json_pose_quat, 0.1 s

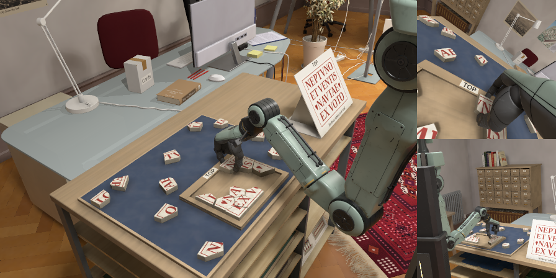R 492 -250 49, 0 -1 -100, 87 -50 0, 26, tips 19 26 148, 19 87 150, 8 54 76, -13 51 67. Base. Camera 239 681 777, 27 -79 -55, -96 -29 -5
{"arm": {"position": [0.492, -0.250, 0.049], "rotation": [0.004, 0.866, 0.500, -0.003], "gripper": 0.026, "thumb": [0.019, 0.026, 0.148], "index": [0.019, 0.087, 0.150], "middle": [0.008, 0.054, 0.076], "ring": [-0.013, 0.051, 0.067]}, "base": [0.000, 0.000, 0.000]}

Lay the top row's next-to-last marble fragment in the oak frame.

{"arm": {"position": [0.492, -0.250, 0.048], "gripper": 0.010, "thumb": [0.019, 0.035, 0.147], "index": [0.020, 0.078, 0.149]}}
